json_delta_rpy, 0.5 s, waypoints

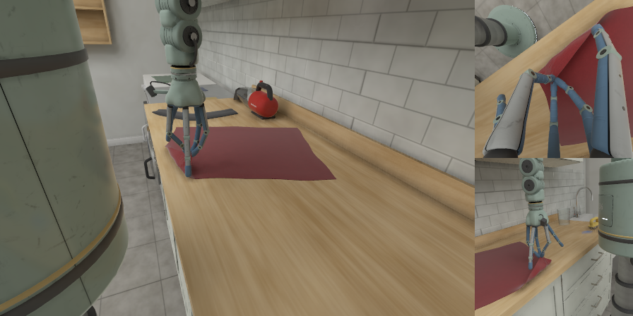R 410 -19 957, 1 0 -100, 76 -65 1, 0, tips 0 -4 193, 108 -35 187, 4 6 194, -4 5 193, -118 -38 182. Camera -98 -367 1261, 82 33 -47, 39 -92 3

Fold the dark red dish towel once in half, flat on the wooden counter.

{"arm": {"position": {"x": 90.3, "y": -65.2, "z": 5.1}, "rotation": {"roll": -0.1, "pitch": -0.7, "yaw": 0.6}, "grip": 0.10, "thumb": {"thumb_x": 0.0, "thumb_y": 21.3, "thumb_z": -10.2}, "index": {"index_x": -5.2, "index_y": 1.4, "index_z": 1.3}, "middle": {"middle_x": -12.9, "middle_y": -16.8, "middle_z": -9.9}, "ring": {"ring_x": 11.3, "ring_y": -16.0, "ring_z": -9.3}, "little": {"little_x": -1.5, "little_y": -0.8, "little_z": -0.7}}}
